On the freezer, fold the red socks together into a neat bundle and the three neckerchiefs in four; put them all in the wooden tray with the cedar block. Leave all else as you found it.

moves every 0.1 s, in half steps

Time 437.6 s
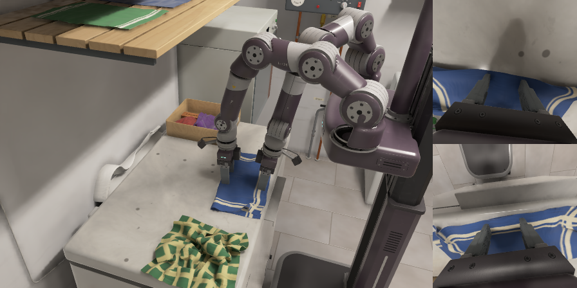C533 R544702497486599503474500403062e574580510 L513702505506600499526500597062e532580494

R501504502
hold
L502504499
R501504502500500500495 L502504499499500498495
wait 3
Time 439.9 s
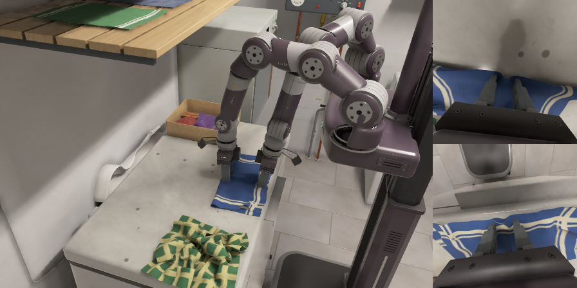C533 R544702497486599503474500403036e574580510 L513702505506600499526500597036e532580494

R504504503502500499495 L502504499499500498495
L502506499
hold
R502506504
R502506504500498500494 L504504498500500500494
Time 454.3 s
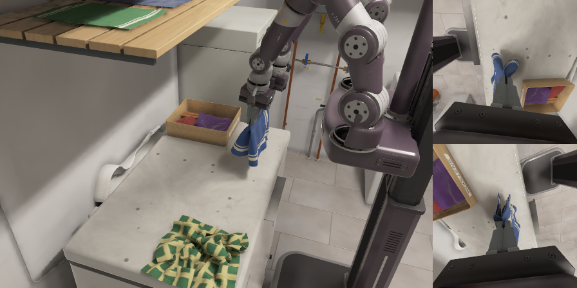C533 R546647538484598492588511455004e595534544 L531647510494599514411488545004e567533479

R495494521504482500500 L511492512503484501500
R495494519504484500500 L513494511503484501500
R495496516503486501500 L512496509502486499500
R499498510503492501500 L507496505502492499500
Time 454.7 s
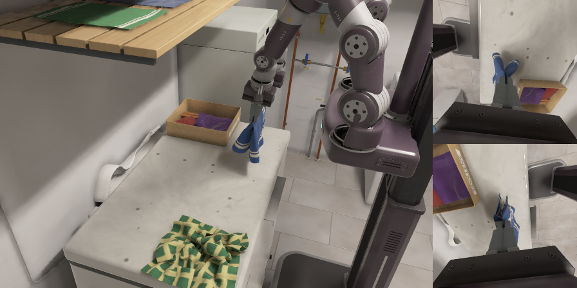C533 R544647543485599492593512466004e594534546 L533646513492599515407487534004e569533479

hold
L502498499
hold
hold
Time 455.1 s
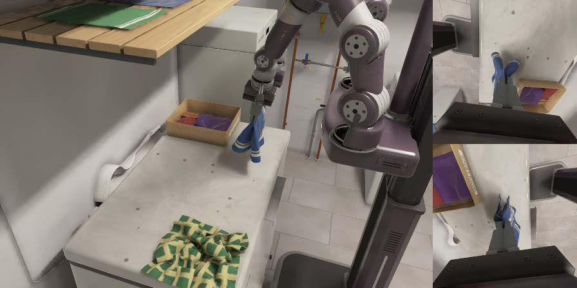C533 R544647543485599493594512467004e594534546 L534646513492598515406487533004e569532479

hold
hold
hold
L503500496
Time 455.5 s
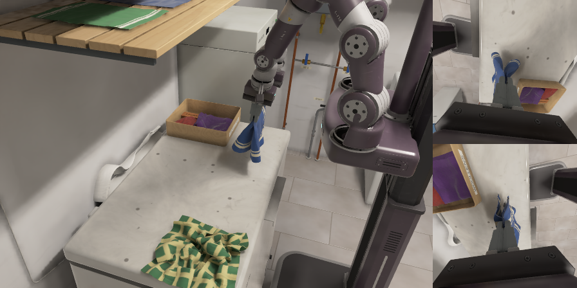C533 R544647543485599493594512467004e594534546 L534646513492598515406487533004e569532479

R502498499500498500500
L502498499
hold
hold
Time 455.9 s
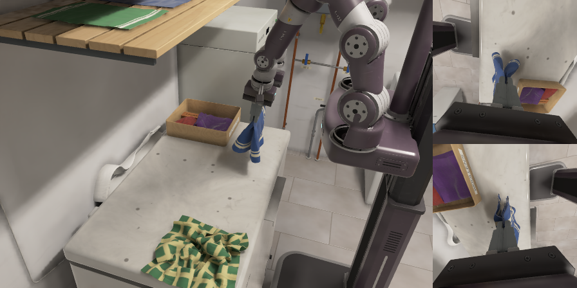C533 R544647543485599493594512468004e594534546 L534646513492598515406487533004e569533479

hold
hold
hold
hold
hold
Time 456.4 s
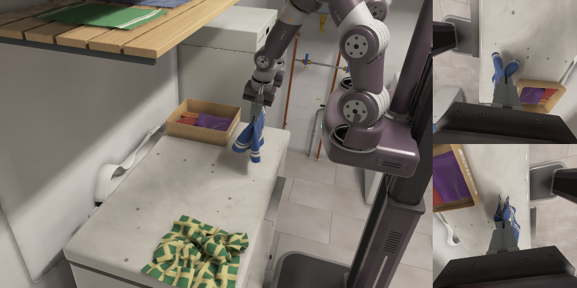C533 R544647543485599493594512468004e594534546 L534646513492598515406487533004e569533479

hold
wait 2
Re503500501 L502496499e504500498
R504496498e507504501 Le508504493
Re514508501 Le512510489
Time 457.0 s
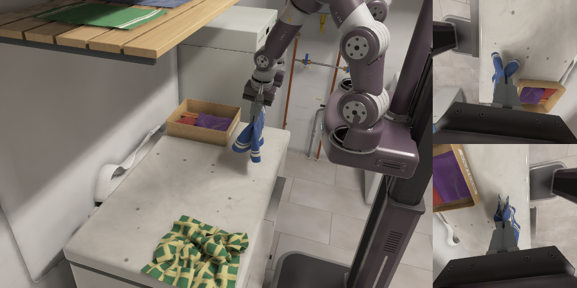C533 R544646543485599493594512468004e595534546 L533646513492598516406487533004e570533479

R502498499500500500500e519514501 Le516516487
Re522518502 Le517518486
Re523518501 Le517518486
Re521518500 Le517518486
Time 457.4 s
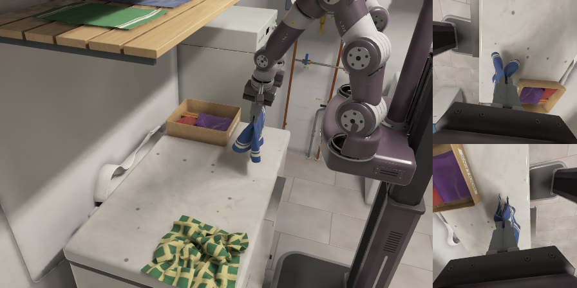C533 R544646543485599493594512468004e599538546 L534646513492598516406487533004e573537476

Re521518500 Le516520487
Re519518501 Le516520487
Re519518501 Le516520487
Re519520501 Le514520488
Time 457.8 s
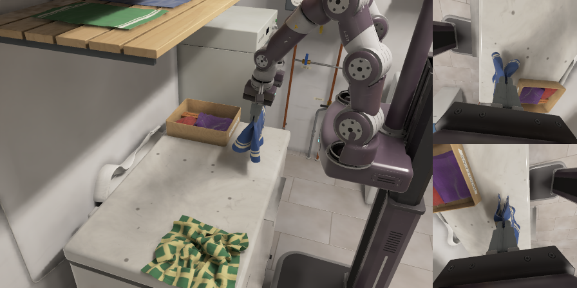C533 R544646543485599493594512468004e604542546 L534646513492598516406487533004e577541473

Re518520499 Le514522488
Re518522499 L502500499e512522489
Re516522500 Le513522491
R502502499e514522501 Le513522491
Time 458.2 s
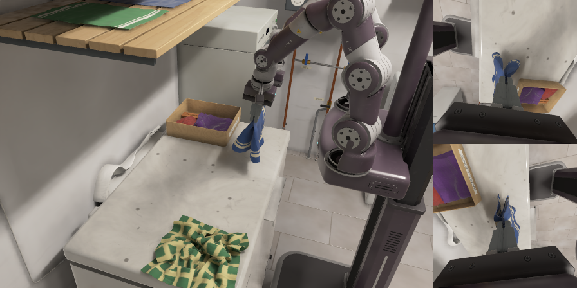C533 R544646543485599493594512468004e608547546 L534646513492598516406487533004e580546470

Re514522501 Le512522489
Re512516500 L502500499e508516493
hold
hold
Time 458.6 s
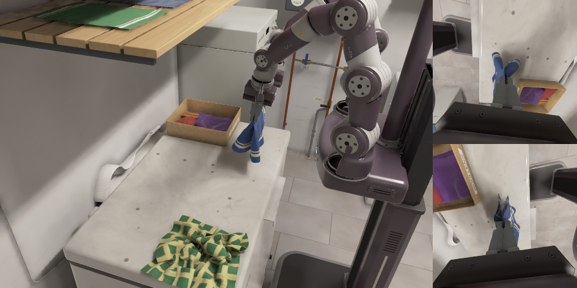C533 R544646543485599493594512468004e610550546 L534646513492598516406487533004e582549469

hold
hold
hold
hold
B500494500
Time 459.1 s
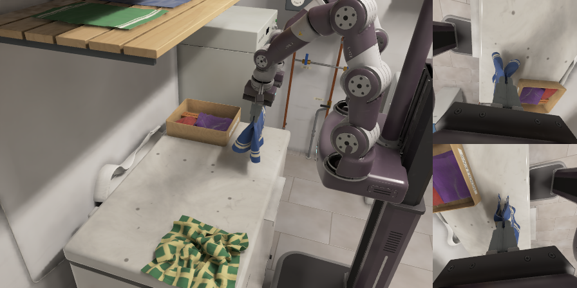C533 R544646543485599493594512468004e610550546 L534646513492598516406487533004e582549469

B500481500
B500467500
B500455500
B500447500
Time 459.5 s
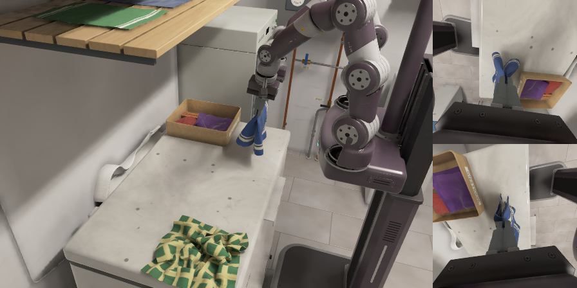C533 R549647558485599493594512468004e614550558 L539646528492598516406487533004e586549481

B500443500
B500445500
B500452499
R502498495500500500500 B500462499
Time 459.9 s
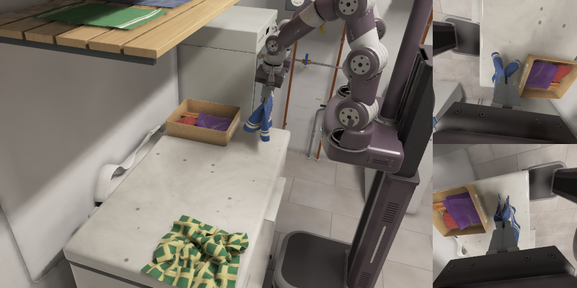C533 R558647581485599492594512468004e622550580 L547646551492599515406487533004e594549503

B500475500
B500490500
hold
hold
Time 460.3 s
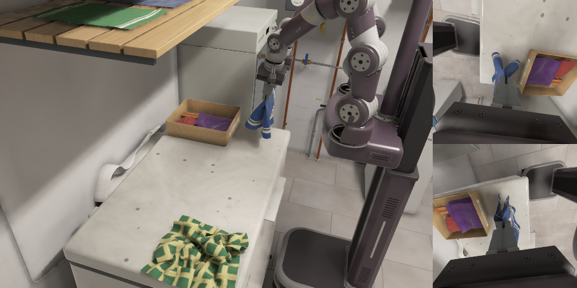C533 R559646584485599492594512467004e625550587 L548646554492598516406487533004e596549510

hold
hold
hold
hold
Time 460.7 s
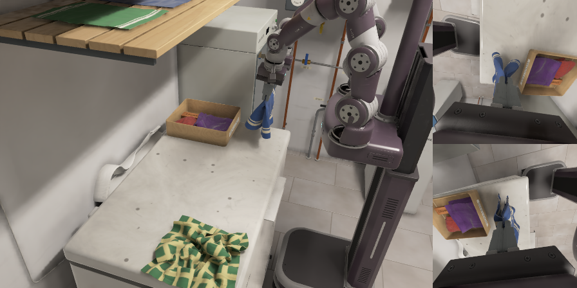C533 R559647584485599492594512467004e625550587 L548646554492598515406487533004e596549510

hold
hold
hold
hold
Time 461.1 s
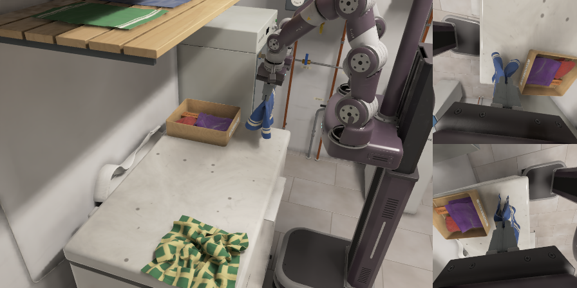C533 R559646584485599492594512467004e625550587 L548646554492598516406487533004e596549510

hold
hold
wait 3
R489490504502500504500 L489490506502500504500
R474484510503500505500 L476484511503500505500
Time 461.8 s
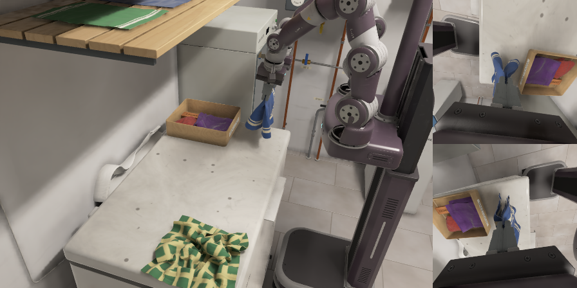C533 R558646584484598493594513467004e625550587 L547645555491598516407486533004e596549510

R467480514502500508500 L468482513502500508500
R462480514503500510500 L464482513502500508500
R460480515506498511500 L460480515503498510500
R459484516506498511500 L459484516503498510500
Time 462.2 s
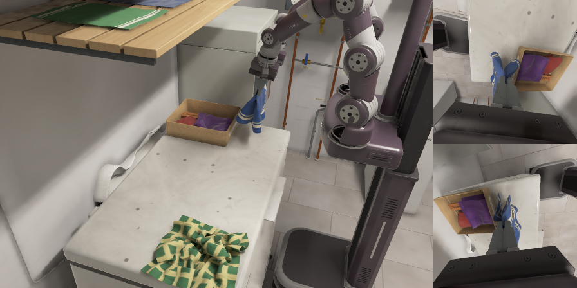C533 R550642588478597495593519468004e622550587 L539642558486597518407480532004e594549511

R454488516504500511500 L457488517506500511500
R451492518504500511500 L452492517506500511500
R449494519505500513500 L449494519505500513500
R446498518506500515500 L447496520506500515500
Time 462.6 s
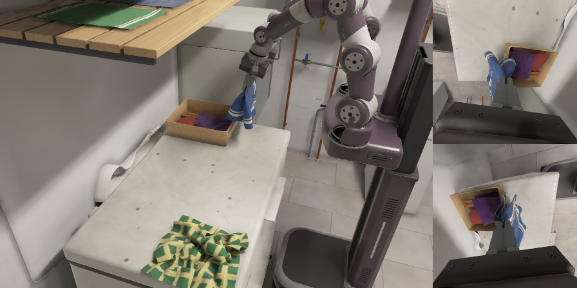C533 R538640592470595498591528469004e617552588 L528640562478595521409472531004e590551514

R444498519506500515500 L444498519506500515500
R443498520505500518500 L443498520505500518500
R444498522505500518500 L443498520505500518500
R444498522507500517500 L441498521506498515500
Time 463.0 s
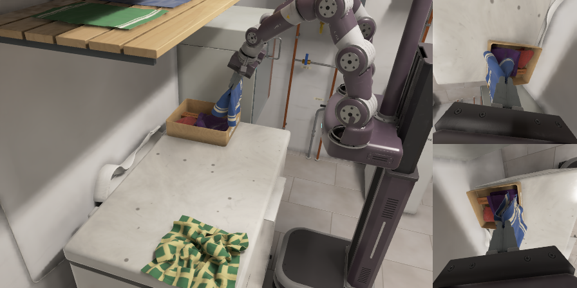C533 R525640596460591502587539471004e610555589 L515640567467591525413461530004e584554517

R441500521506500515500 L441500521506498515500
R440502520505500513500 L443502520506500515500
R441504521505500513500 L443504520505500513500
R443504520504500516500 L443504520505500513500
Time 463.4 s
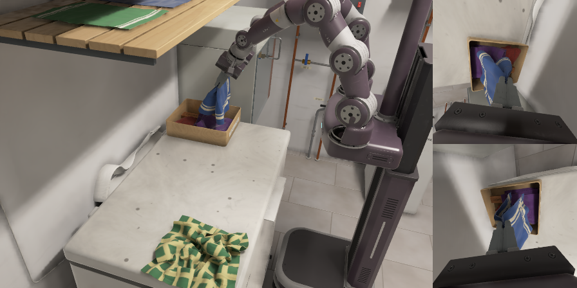C533 R512641601451587505583548472004e602559591 L502641571459587528417451528004e577558521

R444504519504500516500 L444506522505500513500
R445506521505502513500 L445506521505500513500
R447506520504500511500 L447506520504500511500
R448506517503500510500 L448506517503500510500
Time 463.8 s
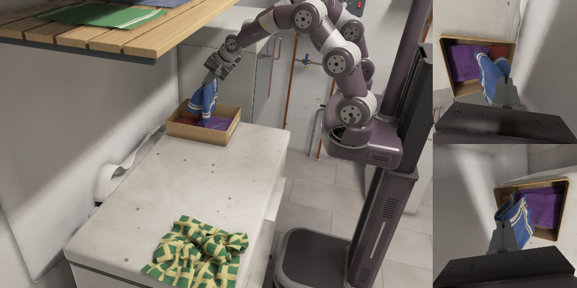C533 R499643606443582508578556474004e594565593 L489643576452582531422444527004e569564525

R450506516502500508500 L450506516502500508500
R451506515502500508500 L452506517502500508500
R454506516504500507500 L454506516504500507500
R456508515503500505500 L458506514503500505500
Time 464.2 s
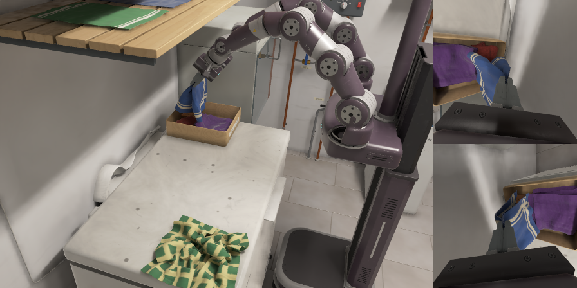C533 R488645610440579509576560475004e587572595 L478644580448579532425440526004e563571528

R459506513501500506500 L461508512503500505500
R463506511501500506500 L463508511503500505500
R466506509503500505500 L466506512501500506500
R471504509503500505500 L471504509
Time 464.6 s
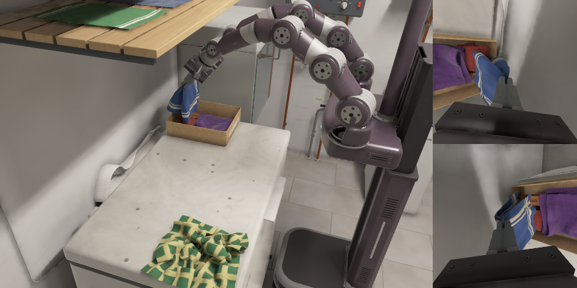C533 R479647613437577510574563476004e580579596 L469647583445577533427437525004e557578531

R485502506 L487502505502500504500
L498498501
R504496498 L504496498
hold
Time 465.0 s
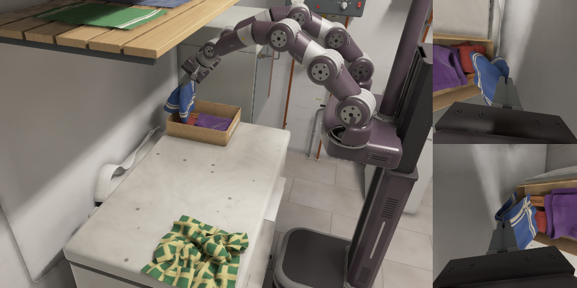C533 R477647614436576510573564476004e579581597 L467647584444576534428436525004e556580531

hold
hold
hold
hold
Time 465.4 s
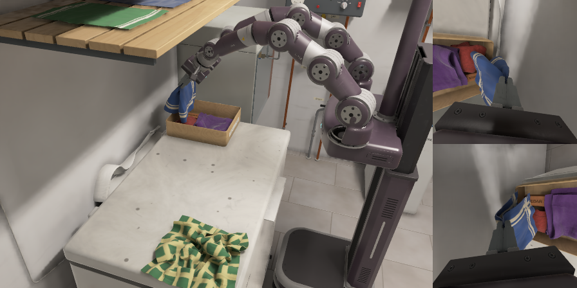C533 R476647614436576510573564476004e579581597 L466647584444576534428436525004e556580531

hold
hold
hold
hold
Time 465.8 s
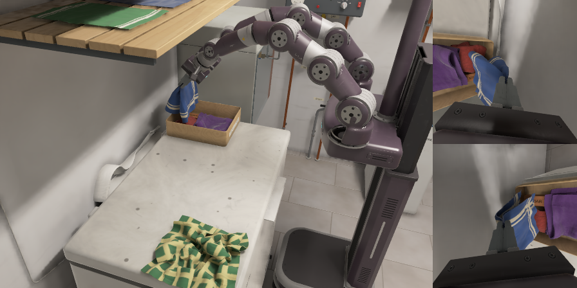C533 R477647614436576510573564476004e579581597 L467647584444576534428436525004e556580531

hold
hold
hold
hold
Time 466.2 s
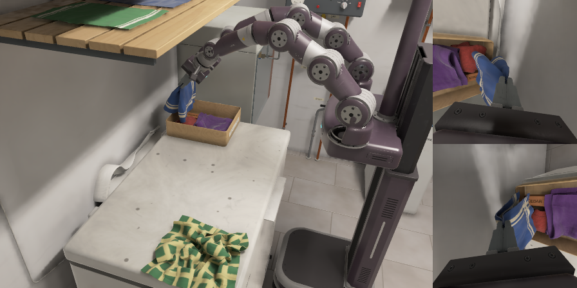C533 R477647614436576510573564476004e579581597 L467647584444576534428436525004e556580531

hold
hold
R506508499499502498500 L506508499499500498500
R512518498498502496500 L511518499497500495500
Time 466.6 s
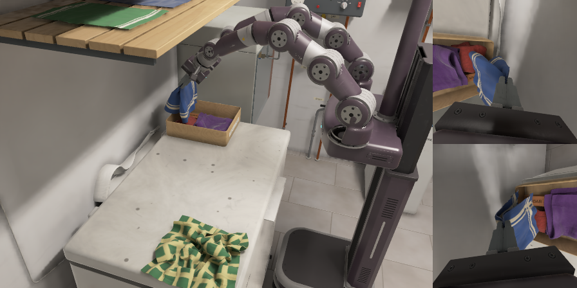C533 R477648614437577510573564476004e579581597 L467648584445576533427436525004e556580531

R517522498498500496500 L515522498497498495500
R517522498497500495500 L517522498499498494500
R520524496496500493500 L520524496498500492500
R524526494496500493500 L523526492496500493500
